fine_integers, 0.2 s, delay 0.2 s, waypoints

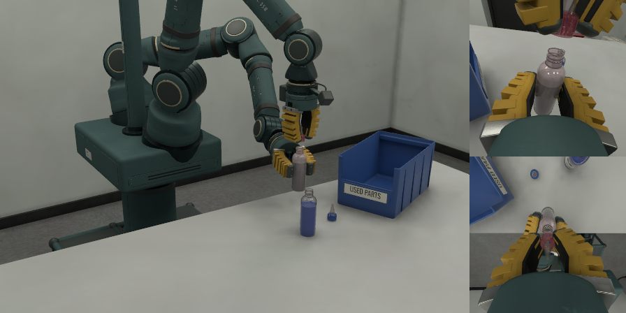R 190 -514 185, 0 0 -100, -99 -12 0, 17. L 190 -512 102, -25 -95 -17, -97 26 0, 29. Camera -582 -1469 584, 50 80 -35, 85 -53 -1
18982,-51406,18526,-23466,20849,-11,1669,19033,-51245,10223,11265,-14602,9399,2870

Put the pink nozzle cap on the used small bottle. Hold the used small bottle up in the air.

18958,-51413,16326,-23456,20864,-12,1243,19070,-51200,10156,11292,-14519,9501,526
